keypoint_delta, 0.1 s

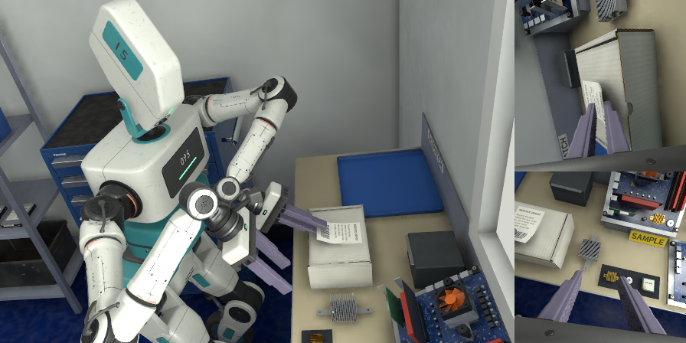R -71 756 701, 50 87 0, 1 0 -100, 60. L 20 841 926, 84 54 -8, -54 84 5, 13. Base. Camera 946, -10 57 82, 99 17 0

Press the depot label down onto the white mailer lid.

R500500500 L480496502500501499500501499 B500500500
